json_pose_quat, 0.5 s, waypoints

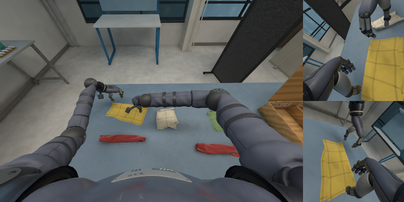R 499 96 107, -1 0 -100, 82 57 -1, 49, tips 15 15 125, 21 79 125, 4 79 126, -13 79 122, -27 82 110. L 603 267 87, 1 1 -100, -53 85 0, 49, tips 15 -15 124, 21 -79 125, 4 -79 125, -13 -79 122, -28 -81 110. Base. Head 0 54. Camera 123 0 716, 58 0 -81, 0 -100 0
{"right": {"position": [0.499, 0.096, 0.107], "rotation": [0.002, -0.464, -0.886, 0.003], "gripper": 0.049, "thumb": [0.015, 0.015, 0.125], "index": [0.021, 0.079, 0.125], "middle": [0.004, 0.079, 0.126], "ring": [-0.013, 0.079, 0.122], "little": [-0.027, 0.082, 0.110]}, "left": {"position": [0.603, 0.267, 0.087], "rotation": [0.004, -0.274, 0.962, 0.003], "gripper": 0.049, "thumb": [0.015, -0.015, 0.124], "index": [0.021, -0.079, 0.125], "middle": [0.004, -0.079, 0.125], "ring": [-0.013, -0.079, 0.122], "little": [-0.028, -0.081, 0.110]}, "base": [0.000, 0.000, 0.000], "head": [0.000, 0.948]}

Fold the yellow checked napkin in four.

{"right": {"position": [0.471, 0.119, 0.096], "rotation": [-0.001, -0.243, -0.970, -0.001], "index": [0.021, 0.078, 0.125], "middle": [0.004, 0.078, 0.126], "ring": [-0.013, 0.080, 0.122]}, "left": {"position": [0.581, 0.213, 0.063], "rotation": [0.004, 0.010, 1.000, 0.002], "little": [-0.028, -0.082, 0.110]}, "head": [-0.002, 0.948]}
